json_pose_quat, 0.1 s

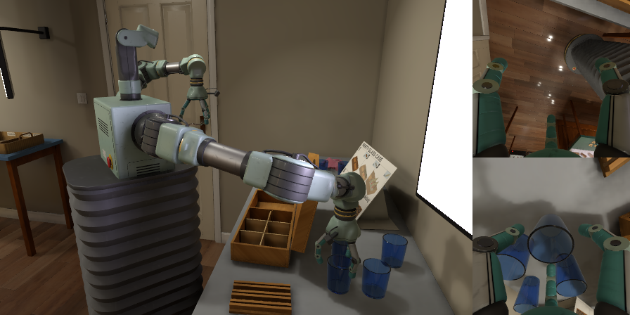R 461 -494 90, 0 0 -100, 26 97 0, 96, tips 0 -56 147, 48 28 146, -49 28 147. L 396 311 406, 0 0 -100, 0 -100 0, 142, tips 0 82 147, 71 -41 147, -71 -41 147. Base. Camera -229 -1033 670, 50 81 -29, 85 -53 -1
{"right": {"position": [0.461, -0.494, 0.090], "rotation": [0.001, -0.129, -0.992, 0.000], "gripper": 0.096, "thumb": [0.000, -0.056, 0.147], "index": [0.048, 0.028, 0.146], "middle": [-0.049, 0.028, 0.147]}, "left": {"position": [0.396, 0.311, 0.406], "rotation": [0.001, -1.000, 0.000, 0.001], "gripper": 0.142, "thumb": [0.000, 0.082, 0.147], "index": [0.071, -0.041, 0.147], "middle": [-0.071, -0.041, 0.147]}, "base": [0.000, 0.000, 0.000]}

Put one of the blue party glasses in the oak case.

{"right": {"position": [0.461, -0.493, 0.083], "rotation": [0.000, -0.129, -0.992, 0.001], "index": [0.049, 0.028, 0.147]}, "left": {"rotation": [0.000, -1.000, 0.000, 0.001]}}
